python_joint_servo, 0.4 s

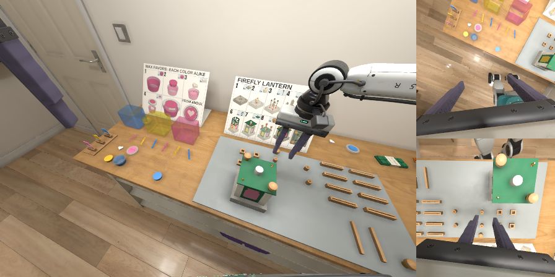R joints 115 53 -119 104 -77 79 75, 449 -281 159, -2 0 -100, 49 87 0, 42. L joints 155 57 -118 108 -50 108 -121, 331 290 403, 0 0 -100, 18 -98 0, 128. Torso joints 373. Base. Camera 151 -3 544, 70 -3 -72, -4 -100 0
right.servo_j([2.014, 0.930, -2.085, 1.818, -1.336, 1.375, 1.311])
right.gripper.move(0.042)
left.servo_j([2.713, 1.001, -2.060, 1.894, -0.865, 1.878, -2.104])
left.gripper.move(0.128)
torso.move(0.373)
base.move(0.000, 0.000, 0.000)

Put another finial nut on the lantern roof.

right.servo_j([1.828, 0.826, -2.074, 1.402, -1.343, 1.301, 0.405])
left.servo_j([2.713, 0.999, -2.060, 1.891, -0.864, 1.880, -2.105])
